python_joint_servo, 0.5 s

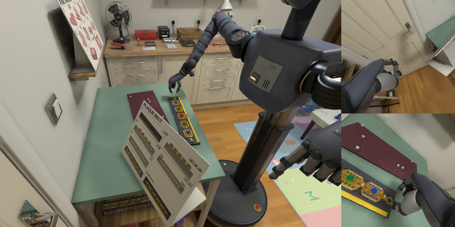R joints 54 109 -107 121 3 -20 91, 293 -501 72, 0 0 -100, 98 -21 0, 12, tips 15 28 124, 15 66 126, 6 43 74, -10 40 65, -21 39 59. L joints 69 95 -37 127 91 -83 34, 397 384 414, 0 0 -100, -100 0 0, 0, tips 33 -78 94, 28 -110 122, 5 -40 64, -10 -38 59, -22 -37 55. Torso joints 774. Base. Camera 729 474 718, -31 -72 -62, -93 37 3
right.servo_j([0.946, 1.910, -1.861, 2.116, 0.056, -0.345, 1.586])
right.gripper.move(0.012)
right.move_thumb(0.015, 0.028, 0.124)
right.move_index(0.015, 0.066, 0.126)
right.move_middle(0.006, 0.043, 0.074)
right.move_ring(-0.010, 0.040, 0.065)
right.move_little(-0.021, 0.039, 0.059)
left.servo_j([1.200, 1.665, -0.642, 2.219, 1.580, -1.453, 0.592])
left.gripper.move(0.000)
left.move_thumb(0.033, -0.078, 0.094)
left.move_index(0.028, -0.110, 0.122)
left.move_middle(0.005, -0.040, 0.064)
left.move_ring(-0.010, -0.038, 0.059)
left.move_little(-0.022, -0.037, 0.055)
torso.move(0.774)
base.move(0.000, 0.000, 0.000)

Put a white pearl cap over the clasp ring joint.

right.servo_j([0.863, 1.853, -1.740, 2.044, 0.177, -0.324, 1.516])
right.move_index(0.015, 0.066, 0.125)
right.move_middle(0.006, 0.044, 0.074)
right.move_ring(-0.010, 0.040, 0.066)
left.servo_j([1.200, 1.657, -0.641, 2.217, 1.575, -1.458, 0.594])
left.move_index(0.028, -0.109, 0.122)
left.move_middle(0.006, -0.040, 0.065)
left.move_ring(-0.010, -0.038, 0.058)
